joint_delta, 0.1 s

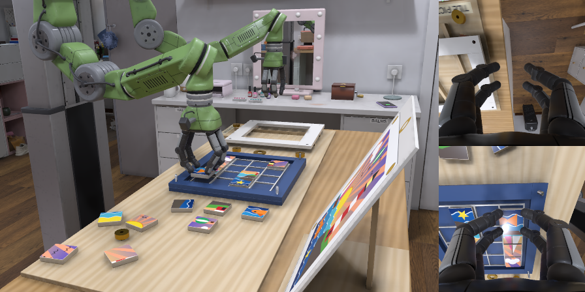R joints 7 -12 53 67 127 138 -59, 484 -246 58, 0 0 -100, -100 1 0, 28, tips 18 -21 146, 18 22 146, -18 22 146, -18 -24 147. L joints 29 6 45 65 112 157 -13, 485 426 124, 0 0 -100, 10 100 0, 39, tips 18 27 147, 18 -28 146, -18 -28 146, -18 28 147. Torso joints 790. Base. Camera 884 -1132 400, -36 89 -29, 93 36 -3

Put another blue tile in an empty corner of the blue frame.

R502502486504511485509485t500511496i500482494m500483494r500519494 Lt500501500i500500500m500500500r500500500 B500500500
